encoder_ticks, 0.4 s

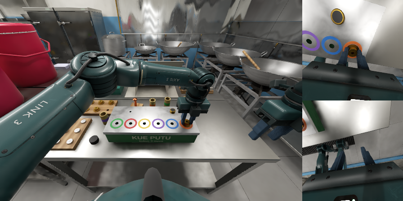R joints 109 86 -86 131 -74 106 -133, 297 -341 194, -1 0 -100, 0 -100 0, 50. L joints 104 -15 -104 66 -70 80 -102, 418 -156 113, 0 0 -100, 0 -100 0, 26. Torso joints 307. Base. Head 1 38. Camera 116 1 467, 79 1 -62, 1 -100 0
3283,3032,1066,3539,1207,3254,533,50,3232,1875,862,2801,1248,2955,887,26,307,0,0,2048,2056,2481

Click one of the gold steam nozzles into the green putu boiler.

3284,3032,1066,3541,1207,3254,534,50,3239,1876,866,2805,1248,2958,890,0,307,0,0,2048,2057,2481
